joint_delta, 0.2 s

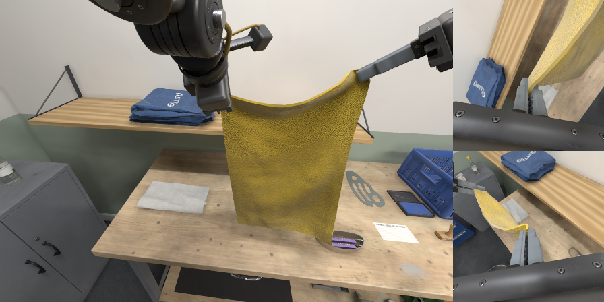R joints 142 51 -96 106 -58 31 -69, 513 -207 762, 47 62 -63, 83 -55 9, 3. L joints 148 14 -102 113 -69 5 -70, 518 48 696, 71 -15 -69, -70 -18 -69, 3. Torso joints 866. Base. Head 6 34. Camera 137 8 833, 82 8 -57, 10 -100 0

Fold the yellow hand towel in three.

R502512503500501528467498 L528492508461480568440497 B500500500
